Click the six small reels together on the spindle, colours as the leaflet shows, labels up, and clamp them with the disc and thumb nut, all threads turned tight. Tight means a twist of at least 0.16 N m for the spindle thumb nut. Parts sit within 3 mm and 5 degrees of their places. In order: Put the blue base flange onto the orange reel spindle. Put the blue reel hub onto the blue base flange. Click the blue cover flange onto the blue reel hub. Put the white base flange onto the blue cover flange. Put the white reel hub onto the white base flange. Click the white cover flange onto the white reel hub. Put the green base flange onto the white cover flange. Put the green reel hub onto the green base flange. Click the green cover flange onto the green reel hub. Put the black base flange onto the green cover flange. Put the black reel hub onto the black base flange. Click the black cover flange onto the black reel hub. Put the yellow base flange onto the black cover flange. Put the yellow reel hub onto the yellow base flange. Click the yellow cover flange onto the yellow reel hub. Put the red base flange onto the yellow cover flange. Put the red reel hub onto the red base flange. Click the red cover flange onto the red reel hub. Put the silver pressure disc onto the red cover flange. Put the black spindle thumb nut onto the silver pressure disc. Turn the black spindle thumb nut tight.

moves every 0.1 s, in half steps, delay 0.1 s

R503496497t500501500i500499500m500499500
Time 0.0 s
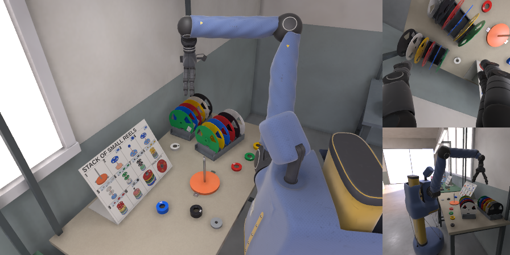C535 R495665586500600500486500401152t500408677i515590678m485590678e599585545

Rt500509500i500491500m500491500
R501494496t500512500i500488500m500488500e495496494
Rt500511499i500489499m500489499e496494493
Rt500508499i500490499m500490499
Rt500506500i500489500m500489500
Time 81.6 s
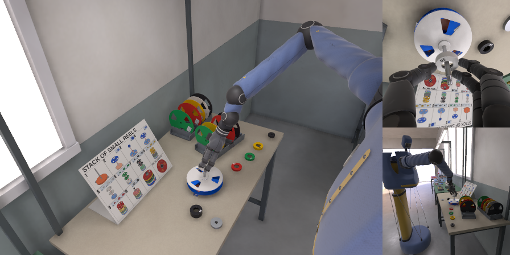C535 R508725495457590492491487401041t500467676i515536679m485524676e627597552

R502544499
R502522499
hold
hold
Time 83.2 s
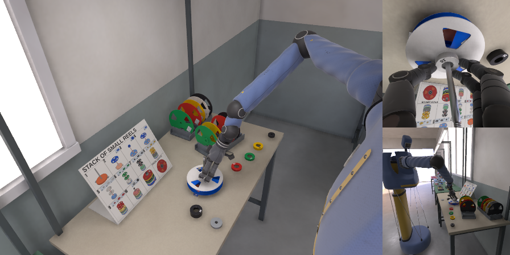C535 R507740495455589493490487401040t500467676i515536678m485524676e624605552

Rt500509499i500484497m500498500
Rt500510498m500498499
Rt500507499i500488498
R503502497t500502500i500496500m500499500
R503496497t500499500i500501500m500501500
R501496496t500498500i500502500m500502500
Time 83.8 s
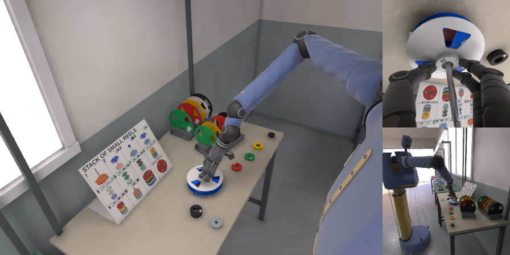C535 R507740495455589493490487401041t500467676i515537679m485525677e625606552

Rt500497500i500503500m500504500
Rt500496500i500504500m500505500
R501492496t500491500i500506500m500513501
R501476498t500490500i500503499m500512501
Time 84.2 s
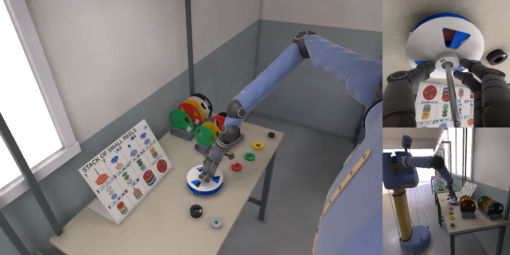C535 R507740495455589492490487401048t500464676i515540679m485528677e625606552

R501454498t500504500i500494499m500497501
R501422496t500511501i500488500m500489501e518458503
R501396496i500488500
R501380496t500511500i500488500m500495500
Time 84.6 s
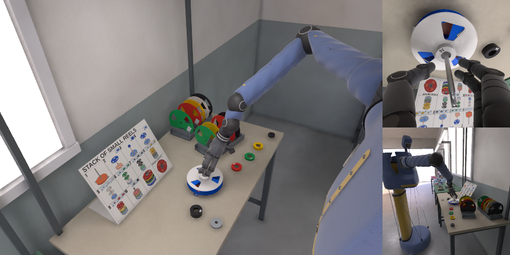C535 R507728495455589492490487401044t500465677i515535678m485529678e627601552

R501378498t500508500i500488500m500493500e525444499
R501396504t500513500i500488500e526446497
R500420513t500505500i500494500m500495500
R504450543502504501500t500506500i500495500m500494500
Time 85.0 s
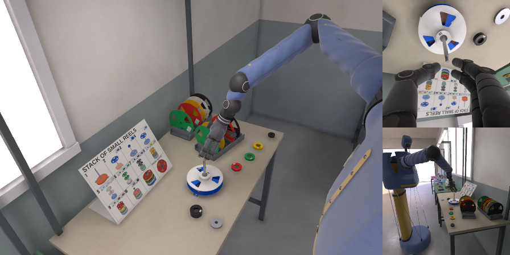C535 R508706496455589493490487401021t500478677i515521678m485522678e633589552

R509464574503508503500t500503499i500498499m500497499
R516482601503512503500t500510496i500493497m500492497e566504501
R518486620505514506500t500503499i500498499m500497499e571508498
R517490626507514506500t500507498i500495499m500494499e574510497
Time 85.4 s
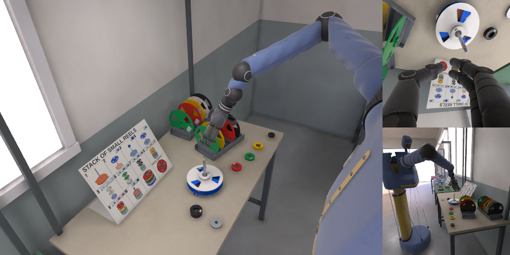C535 R510699513453588497484488402008t500485675i515515676m485515677e645587552

R518496627507514506500t500509497i500492498m500492498e568518495
R517494626505516506500t500498501i500502501m500502501e560514495
R517498626505516506500t500492503i500504502m500505502e547516495
R518500629507516506500e545514495
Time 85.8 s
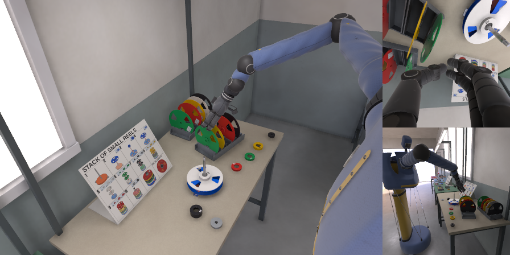C535 R513699541449586505474490404002t500488674i515513676m485512676e658589551

R518500629508514509500e539516495
R518500627508514509500e528516496
R518502627507516506500e520516497
R518504627507516506500e513514498
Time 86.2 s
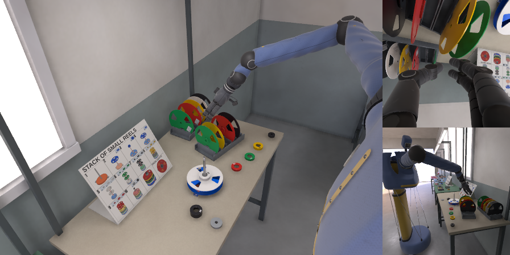C535 R517700569446583513465492407011t500482676i515516678m485516678e666592550

R517504626508516507500e506514500
R517504626508516507500e498512501
R517504624508516507500e493510502
R516506613508514507500e489514503
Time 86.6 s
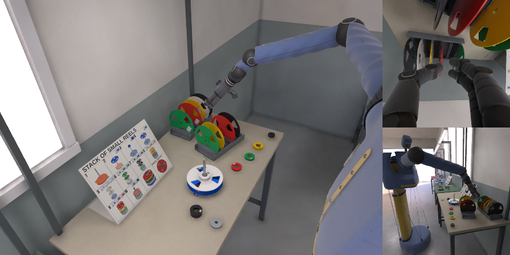C535 R521702597445580523455494411011t500482676i515516678m485516678e668594550

R514504598507512506500e484510504
R510502572505510506500
R505498545505508504500
R503498518
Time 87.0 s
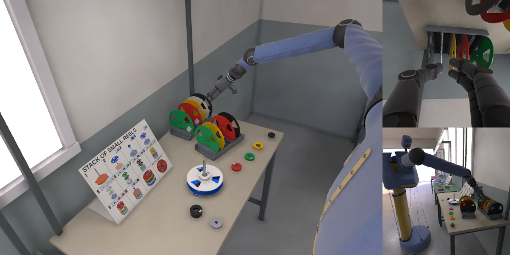C535 R523703617444577529449495414011t500482676i515516678m485516678e666595550

R501496502
hold
hold
R501496498
hold
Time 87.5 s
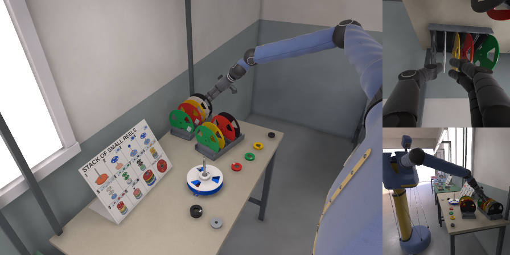C535 R524703618444577531448496415011t500482676i515516678m485516678e666596550

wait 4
R499494496
hold
hold
hold
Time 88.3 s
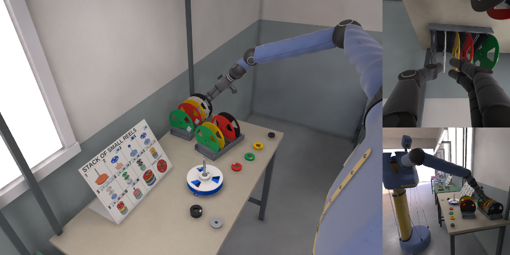C535 R523703618444577531448496415011t500482676i515516678m485516678e666596550

R491510502
R481526509
R471538514
R470542516
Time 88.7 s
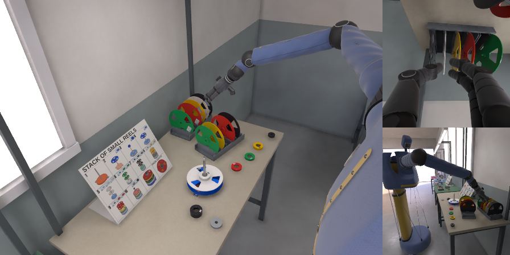C535 R521707620444577531448496415011t500482676i515516678m485516678e663597551

R473534513
R481526509e457510504
R485518508
R486516506
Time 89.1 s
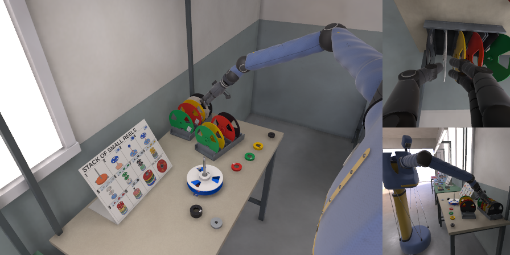C535 R515715624444577531448496415011t500482676i515516678m485516678e654599552

R493510502
R498502499
hold
hold
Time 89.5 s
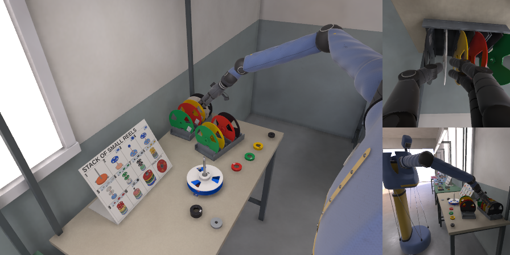C535 R514717625444577531448496415011t500482676i515516678m485516678e650600553

R499496498t500504500i500497500m500496500
R499498498t500505500i500496500m500495500
R499498498i500496500m500495500
Rt500505500i500496500m500495500
Rt500505500i500496500m500495500
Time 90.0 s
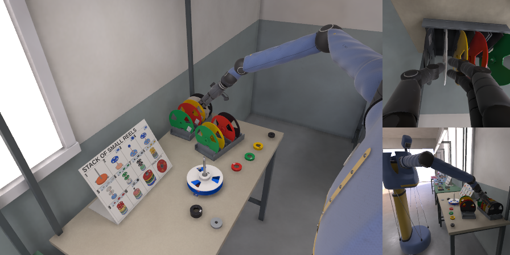C535 R513717625444577531448496415005t500486676i515513678m485512678e650600553

Rt500499500i500496500m500499500
Rt500505498i500497499m500495498
R501494496t500517492i500489495m500487494
R506476493t500527486i500482491m500480490
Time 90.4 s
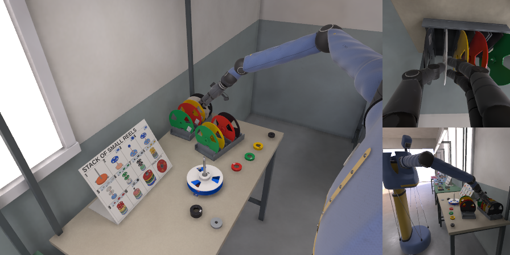C535 R513717625444576531448496415000t500487677i515510678m485510679e650600553

R511454491t500529483i500479489m500477488
R521430485m500476488
R527410479i500479489
R535390473e552468493
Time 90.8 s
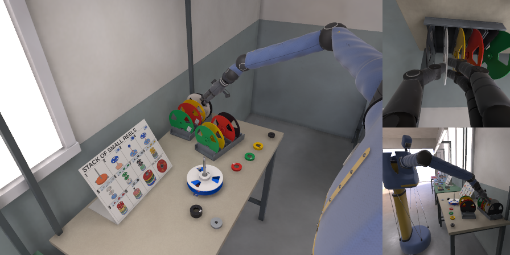C535 R516710623444576531448497415000t500490676i515509677m485509678e655598552

R538380470e560464489
R538380472
R535392473
R527416464495500503500
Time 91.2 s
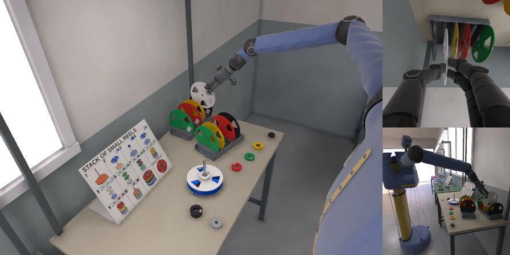C535 R523687618443576532448497415000t500490676i515509677m485509678e670591549

R521442450487500509500
R517462424476500518500
R511476399467498526500
R506490381459498532500
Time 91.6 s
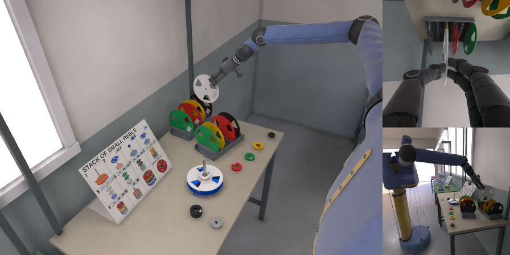C535 R528674608439575525448486416000t500490676i515509677m485509678e682592546

R503500371454498534500
R502510367452496534500
R500516366452496534500
R498524368454496534500
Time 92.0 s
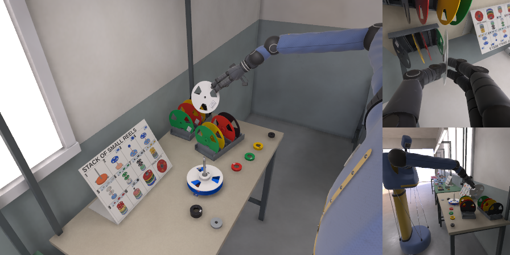C535 R528673585425565507454455424000t500490676i515509677m485509678e697599541

R498528368455496532500
R500532368455494530500
R502536369455494530500
R501540371456494529500
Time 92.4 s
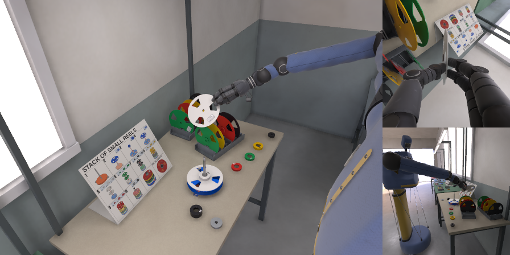C535 R527679554411544486470421446000t500490676i515509677m485509678e704603538

R501542371458496527500e468514516
R499544370458496527500e446516526
R501546373458496527500
R500548383462496524500
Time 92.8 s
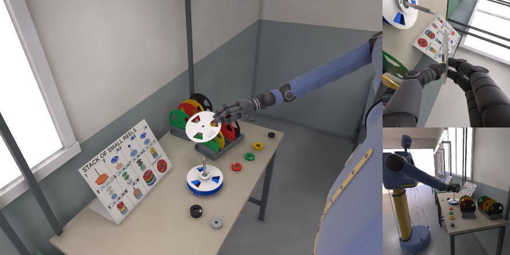C535 R527687527406520474487405472000t500490676i515509677m485509678e699606540

R501548392466496521500
R500550408471496519500
R501554427478498516500e410562521
R501552454486498511500e432558511
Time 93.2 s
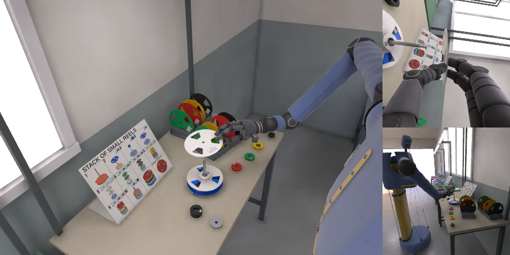C535 R527697506405500469502400496000t500490676i515509677m485509678e682615546

R501546477e464548502
R503528490e484532497
R503510497499502502500e496516499
hold
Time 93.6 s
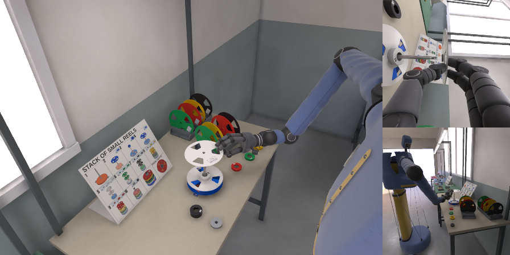C535 R527706500405494469506400502000t500490676i515509677m485509678e673624547

hold
hold
hold
hold
hold
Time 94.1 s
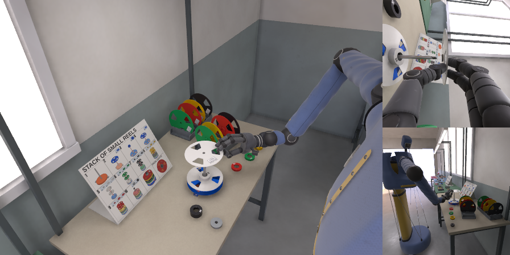C535 R527707500405493469506400502000t500490676i515509677m485509678e673625547

R501498498
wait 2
R501510498
R502520499e497520497
R502522499e501522496
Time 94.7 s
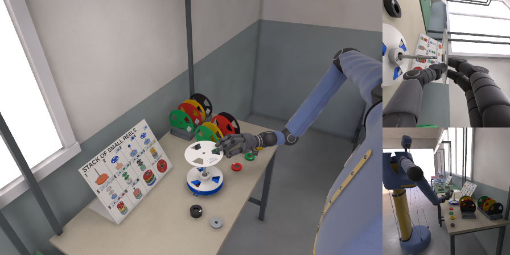C535 R527708500405493469506400502000t500490676i515509677m485509678e673625547

R502520499e501520496
R501518496e499522496
R501514498e501518496
R501508498
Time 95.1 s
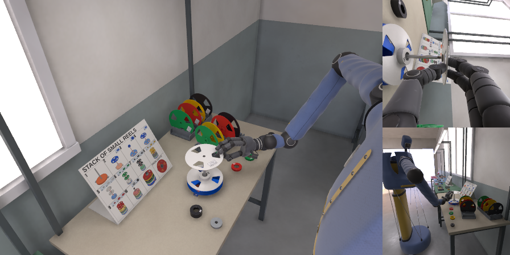C535 R527713500405493469507400502000t500490676i515509677m485509678e672630546

hold
hold
hold
hold
R501498498t500514493i500489495m500487494
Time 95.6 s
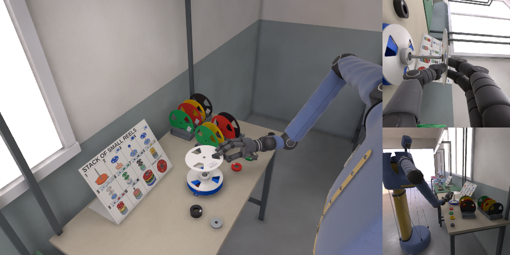C535 R527714500405493469507400502000t500490676i515509677m485509678e673631546

R501500498t500501500i500499500m500499500
R501500496t500499500i500501500m500501500
Rt500498500i500502500m500503500
Rt500497499i500503499m500503499
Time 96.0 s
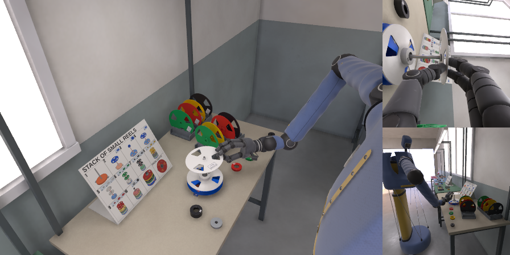C535 R527715500405493469507400502000t500489676i515511678m485510679e672631546

Rt500492500i500508500m500508500
Rt500491500i500508500m500508500
R501500498501500498500t500494500
R499508498503500489500t500498500i500502500
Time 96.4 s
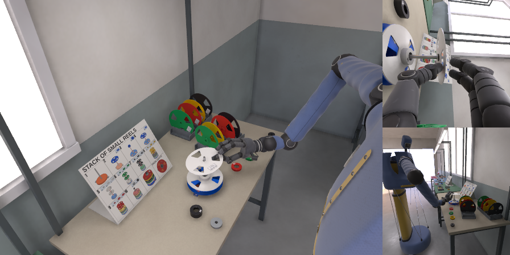C535 R527715500405493469507400502016t500480676i515518678m485518678e672631546

R497520497508500479500
R495534494512500468500
R493546494514500460500
R493548494513498456500e525470499
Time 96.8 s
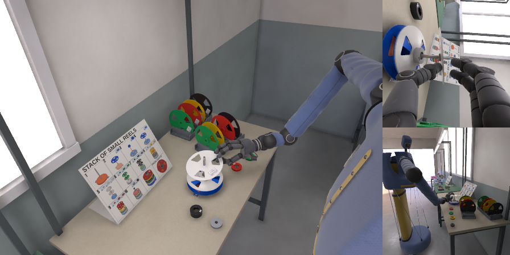C535 R526721500405511470490401497018t500479676i515519678m485520678e675627546

R493550494514498454500e516474501
R495546494515500457500e497478503
R495540496513500462500e483478507
R501532496511498470500
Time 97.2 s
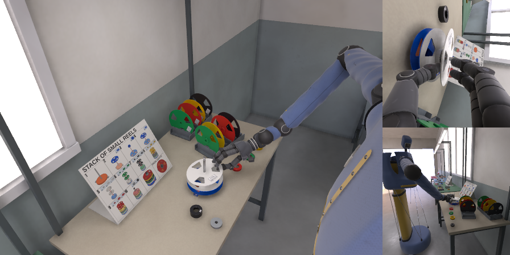C535 R525733499413541472461409487018t500479676i515519678m485520678e676622547

R507522498506498479500
R516510503503500489500
R522504504
R524504505
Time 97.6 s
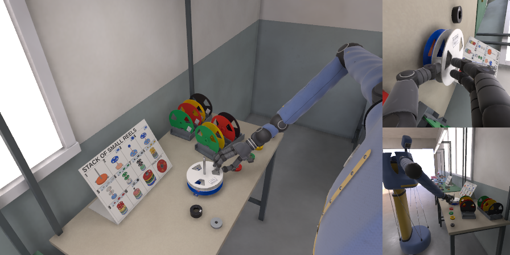C535 R527738500419552474450415484018t500479676i515519678m485520678e675620547

R524506505t500499501
R522510504
R520512504
R512506502
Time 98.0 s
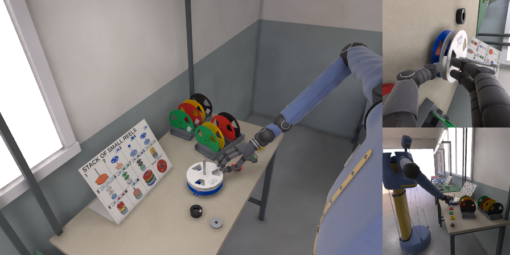C535 R532740502419553473450415484018t500479677i515519678m485520678e679619546

hold
hold
hold
R504488499509494498500t500497500i500503501m500503500
R510480501518486495500
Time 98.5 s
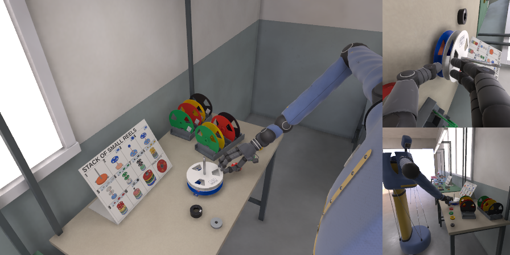C535 R533741502420553473450415483019t500478677i515519678m485520678e679619546

R518468503527476493500i500503500m500502500
R522458504536468492500
R509458498543464490500
R490466491545462488500e478470510
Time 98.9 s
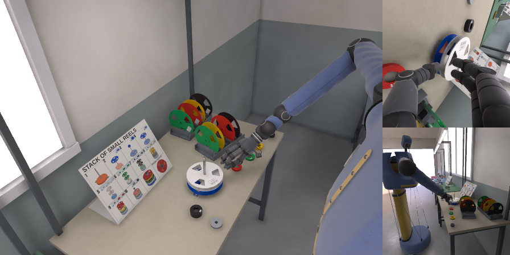C535 R537734503427562472452424456024t500476677i515522678m485522678e684614545

R468476480546460487500
R454484472546458487500
R445488467548458487500
R445488467548460487500
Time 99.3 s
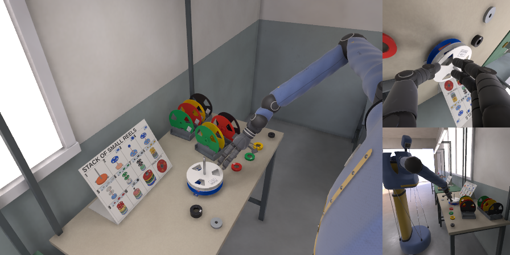C535 R531731499440576475465448422025t500476677i515523678m485522678e674610548

R446486465547462489500e375476519
R445488467543464490500
R444496477534472491500
R441502489523482492500
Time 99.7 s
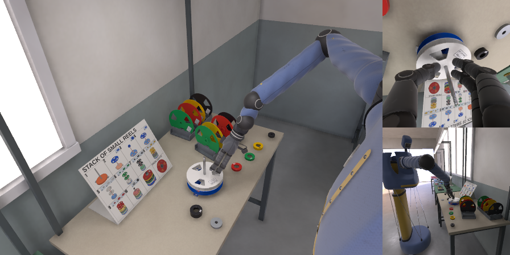C535 R519729494451586487487477404025t500476677i515523678m485522678e650605553

R442508497
R447510503504498499500e442500499
R468516501
R485520500
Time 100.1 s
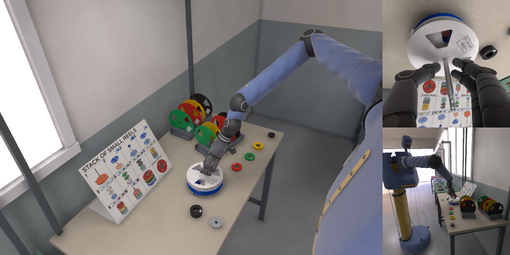C535 R508732494454588490492485401025t500476677i515523678m485522678e632604553

R497518497
R499514498
R501516496
R501520496
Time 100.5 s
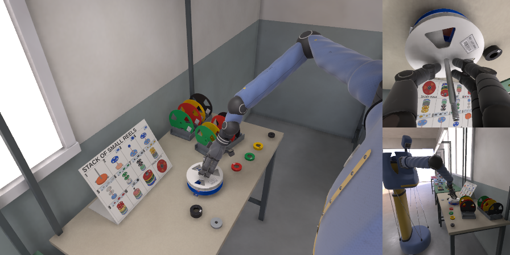C535 R507735495454588491492486401023t500477676i515523678m485522678e629606552

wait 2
Ri500499501
R500518494
R500514494t500497502
R500498494i500498501
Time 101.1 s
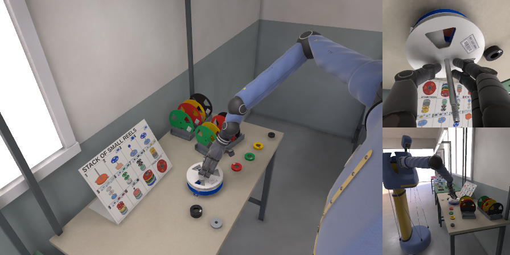C535 R507735495454588491492486401023t500477676i515523678m485522678e628606552

R502472494t500495502i500501501m500502500
R501432496t500495502e519464499
R501396496t500498500i500502500
R502380494t500501499
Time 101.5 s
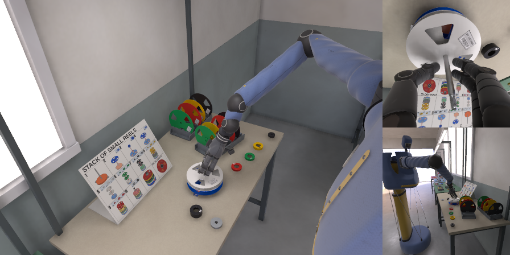C535 R507729495454588491492485401028t500473678i515523679m485524678e630603553

R504382495t500508499i500494500m500495500e527446500
R502404501e523454499
R503432509499504496500t500506500i500494500m500495500e517466499
R510456530500514494500t500503499i500497499m500498499e519480499
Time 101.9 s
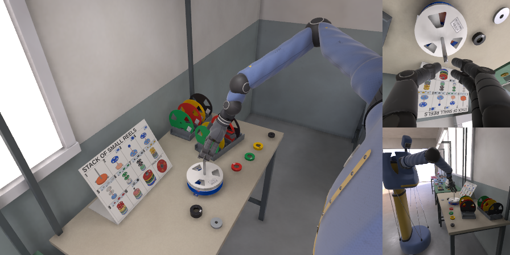C535 R507708494453588491492485401022t500477677i515521679m485522678e636592553

R517468555502526494500t500508497i500493498m500493498e525484499
R530480580502538492500t500503499i500497499m500498499e536486498
R539482601503546489500t500505498i500496498m500496499e536484498
R541482613504550487500t500497502i500502501m500501501e530484498
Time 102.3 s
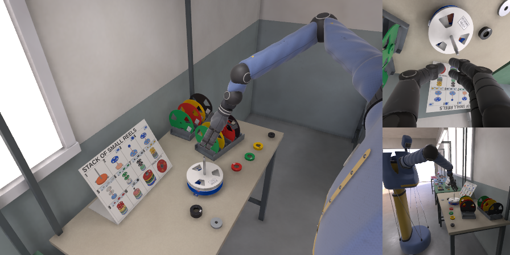C535 R511700506456590499474486404007t500485675i515514677m485516677e641588552

R539482614506552487500e517486499
R534488602505548489500e511488499
R529488584505540489500
R521490561505530491500
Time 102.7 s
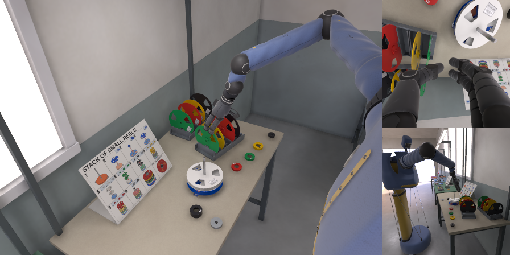C535 R519697530466593514442491419011t500483677i515516678m485516678e646585552

R514492538504520495500
R507494517
R503496505
hold
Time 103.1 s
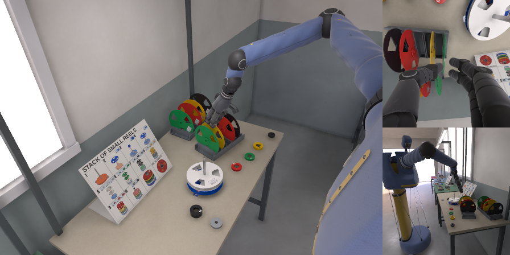C535 R523696540472594520430494429011t500482677i515516678m485516678e646584552

R499498496501500498500
hold
hold
hold
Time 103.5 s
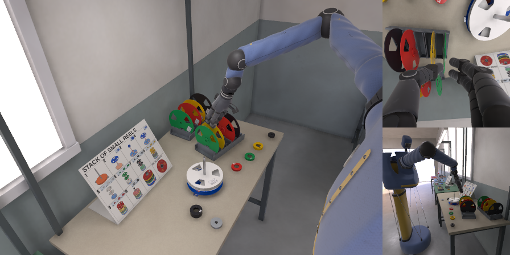C535 R523696540473594521430495429011t500482677i515516678m485516678e645583552

R498512501
R492530506
R489546509502500499500
R487550509e472520502
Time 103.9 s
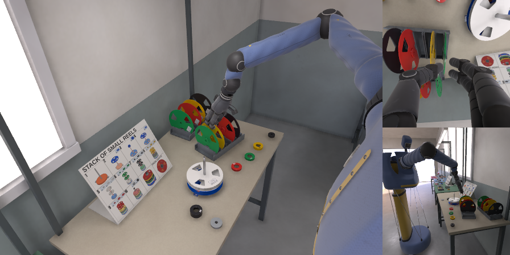C535 R522699541473594521430495429011t500482677i515516678m485516678e643585552

R488544507e477516501
R492532506
R496526505
R496522505
